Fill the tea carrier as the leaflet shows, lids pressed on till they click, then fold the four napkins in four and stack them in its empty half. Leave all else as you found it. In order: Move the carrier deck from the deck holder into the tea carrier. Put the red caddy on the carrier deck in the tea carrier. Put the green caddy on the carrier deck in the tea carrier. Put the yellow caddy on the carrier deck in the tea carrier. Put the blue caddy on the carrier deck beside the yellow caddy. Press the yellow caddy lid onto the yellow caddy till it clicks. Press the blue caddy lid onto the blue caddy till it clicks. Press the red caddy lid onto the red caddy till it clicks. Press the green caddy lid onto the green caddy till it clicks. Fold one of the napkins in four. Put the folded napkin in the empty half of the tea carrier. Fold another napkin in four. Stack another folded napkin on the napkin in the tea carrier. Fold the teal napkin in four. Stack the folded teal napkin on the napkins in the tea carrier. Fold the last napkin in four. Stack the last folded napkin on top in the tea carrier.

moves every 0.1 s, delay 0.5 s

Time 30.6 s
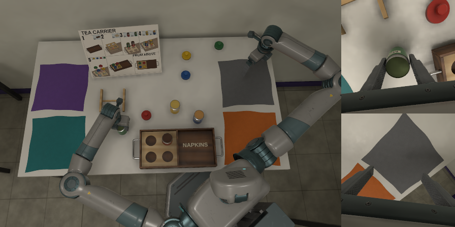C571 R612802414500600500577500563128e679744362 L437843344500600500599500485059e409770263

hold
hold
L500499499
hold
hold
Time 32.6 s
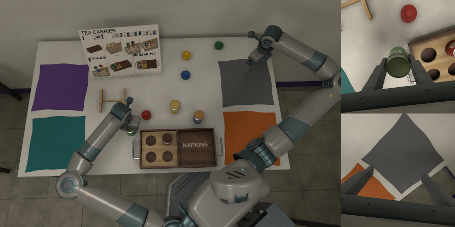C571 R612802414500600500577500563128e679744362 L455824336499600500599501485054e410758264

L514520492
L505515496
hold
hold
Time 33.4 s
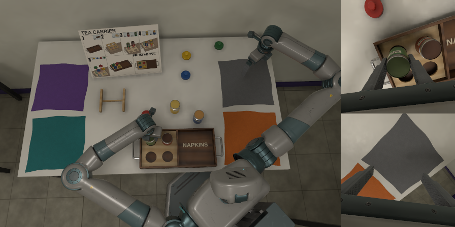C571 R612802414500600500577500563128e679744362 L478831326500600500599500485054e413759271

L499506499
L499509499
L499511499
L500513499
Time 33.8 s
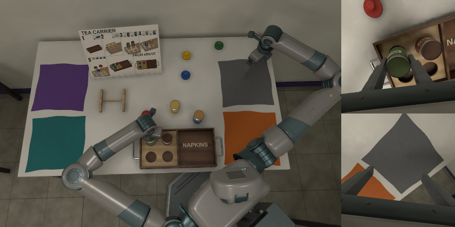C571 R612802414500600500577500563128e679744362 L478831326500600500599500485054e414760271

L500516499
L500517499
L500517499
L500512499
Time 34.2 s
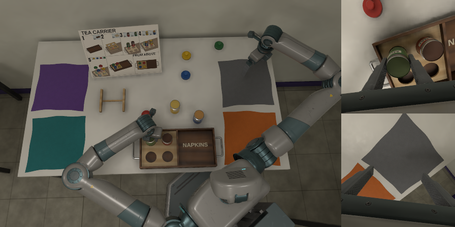C571 R612802414500600500577500563128e679744362 L478833326500600500599500485054e413761272

hold
hold
hold
L500500499500500500513
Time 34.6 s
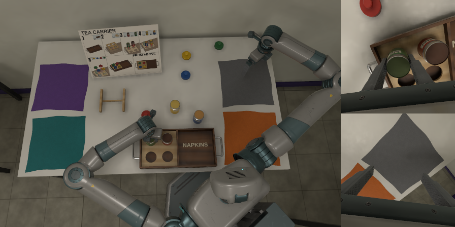C571 R612802414500600500577500563128e679744362 L478839327500600500599500485054e413764272

L500499499
hold
hold
hold
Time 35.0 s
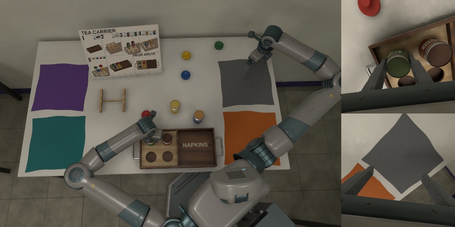C571 R612802413500600500577500563128e679744362 L478841327500600500599500485054e413766272

hold
hold
L500490498
L500479498
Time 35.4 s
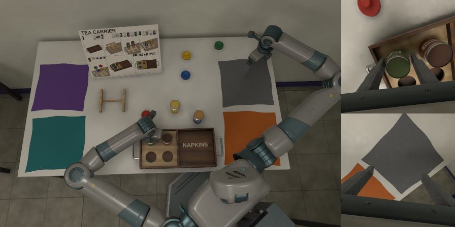C571 R612802414500600500577500563128e679744362 L478841327500600500599500485067e413766272

L500466499
L502460501500500500503
L509462512
L518470525e518480526
L526482538e526486538
L532491545500500500503e532493545
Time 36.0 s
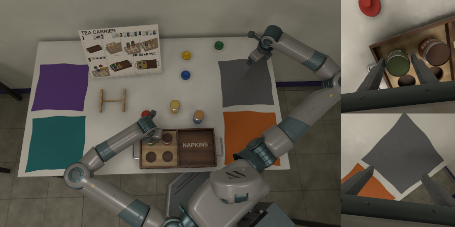C571 R612802414500600500577500563128e679744362 L478838327500600500599500485067e413765272

L534496549e536497547
L535498550e538501546
L535499550e541501545
L536499550501500500505e543502543
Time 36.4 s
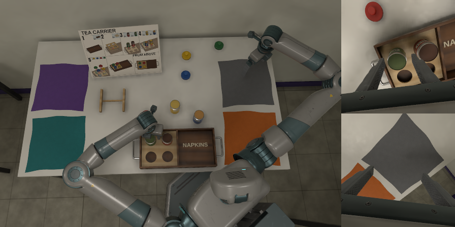C571 R612802413500600500577500563128e679744362 L480827330500600500599500485070e416758275

L536499551e545502541
L536500551e547502539
L534502549
L531505544
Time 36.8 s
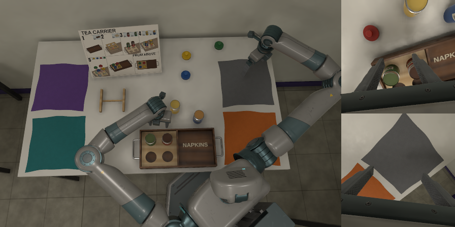C571 R612802414500600500577500563128e679744362 L491825345500600499599500485073e427755289

L522512531
L513517517
L505515507
hold
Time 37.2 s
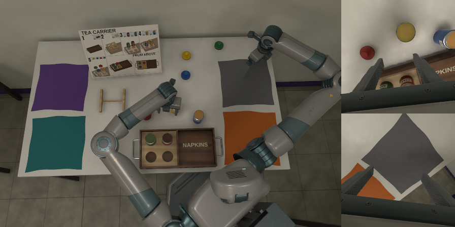C571 R612802414500600500577500563128e679744362 L502825362500600499599500485078e441756303

hold
hold
hold
hold
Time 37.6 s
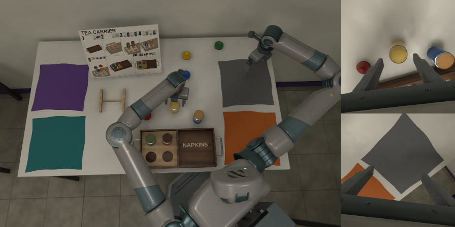C571 R612802414500600500577500563128e679744362 L511828374500600499599500485078e453758311

L499506498
L499514498501500500497
L499523498
L500527498
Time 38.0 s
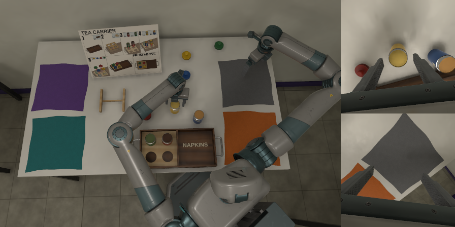C571 R612802413500600500577500563128e679744362 L511830374500600500599500485078e453760312

L500528498
L500524499
L500517498
L500508499500500500497
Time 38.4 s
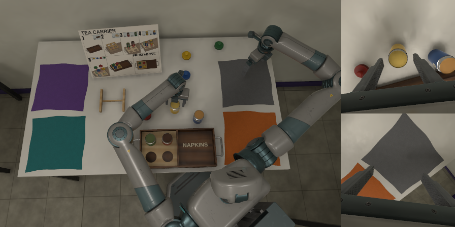C571 R612802413500600500577500563128e679744362 L511832374500600500599500485075e453761312

hold
hold
hold
hold
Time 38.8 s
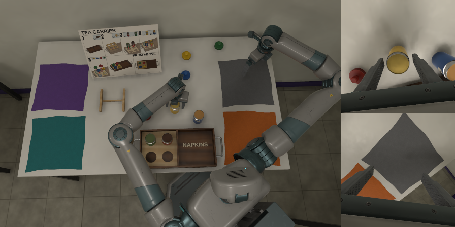C571 R612802414500600500577500563128e679744362 L511841374500600500599500485075e453767312

hold
L500499498500500500493
hold
L500499499500500500493
hold
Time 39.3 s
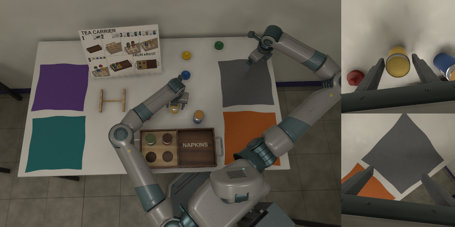C571 R612802414500600500577500563128e679744362 L511843374500600500599500485072e453768312

L500499499500500500493
hold
L500499498500500500493
hold
hold
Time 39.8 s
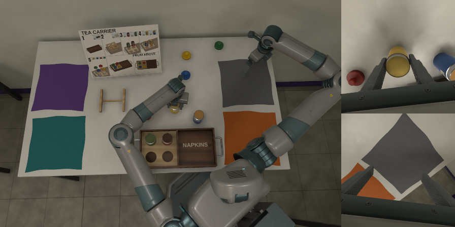C571 R612802414500600500577500563128e679744362 L511843374500600500599500485058e453768312

L500499499500500500504
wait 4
L499488498e501490500
L499476498
L499460499
L500449497
L499444492
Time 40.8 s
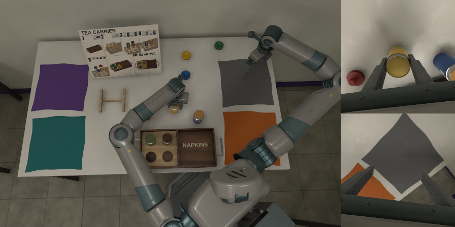C571 R612802414500600500577500563128e679744362 L511843374500600500599500485055e453768312

L498444484
L495452469
L494463455e475474478
L492476443
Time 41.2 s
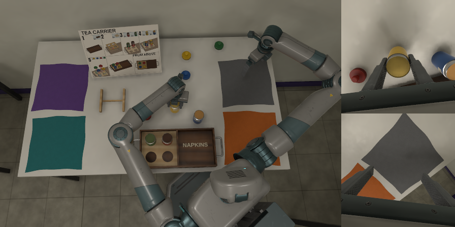C571 R612802414500600500577500563128e679744362 L511838374500600500599500485055e453764312

L491486436
L490494432
L490498431
L490499431
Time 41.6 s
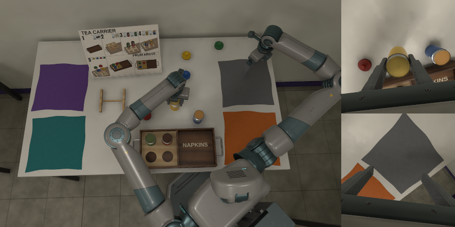C571 R612802414500600500577500563128e679744362 L510821370500600500599500485055e451754309

L491499431
L491500430
L490500430
L490500430
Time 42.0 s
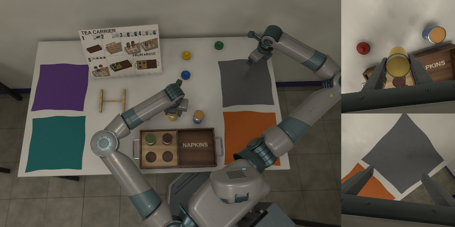C571 R612802413500600500577500563128e679744362 L508815352500600501599501485055e440749300

L490502433
L493511446
L495522462
L498530478
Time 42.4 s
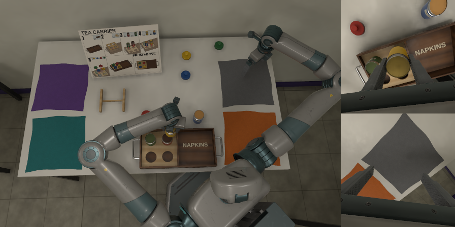C571 R612802414500600500577500563128e679744362 L504814330500600501599501485055e430747290

L499534489
L499533495
L500531497e498523504
L500521498e498514502
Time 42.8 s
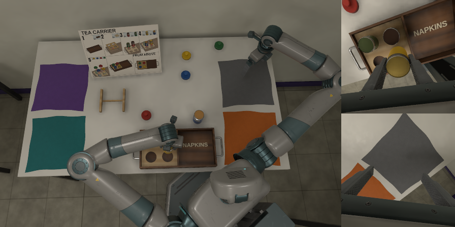C571 R612802413500600500577500563128e679744362 L501815310500600501599501485055e422747280

hold
hold
hold
L500500499
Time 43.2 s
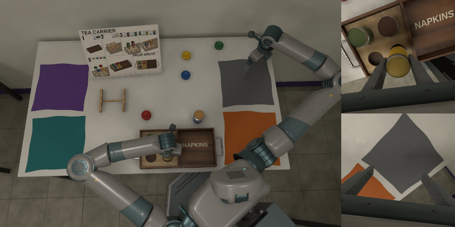C571 R612802414500600500577500563128e679744362 L500826305500600500599500485055e420754280

hold
L500500499
L500503499
L500506499
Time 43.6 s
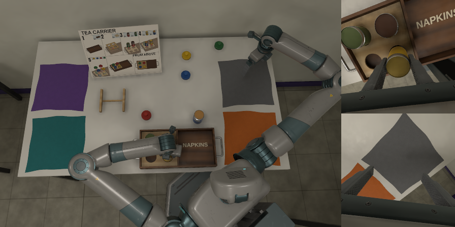C571 R612802414500600500577500563128e679744362 L500831305500600500599500485055e420757281

L500509499
L500511499
L500513499
L500515498
L500517498
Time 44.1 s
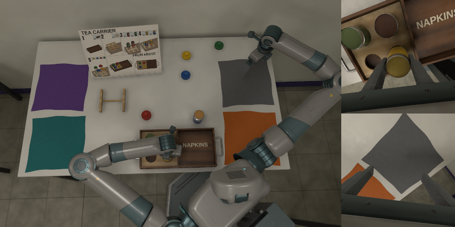C571 R612802414500600500577500563128e679744362 L500832305500600500599500485055e420758281

L500517498
L500512498
L500506499
hold
